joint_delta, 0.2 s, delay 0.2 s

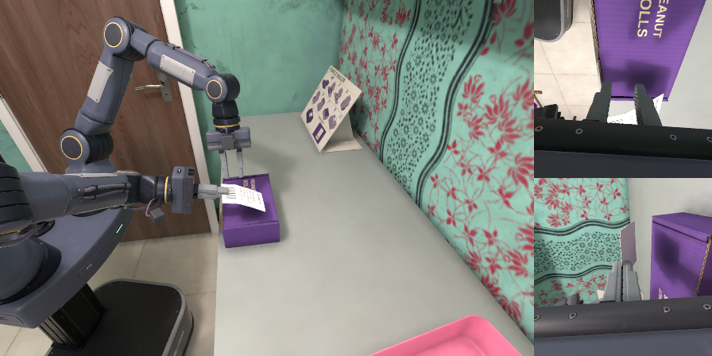R joints -1 55 43 120 25 -72 -148, 530 57 968, 93 29 -22, -21 -6 -98, 0. L joints -1 31 10 83 -12 63 -65, 534 144 967, 8 -25 -96, 98 20 2, 28. Torso joints 456. Base. Camera 737 -471 1402, -14 80 -58, 99 15 -4

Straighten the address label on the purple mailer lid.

R394617469403504423503499 L509575507369531524499500 T499 B500500500
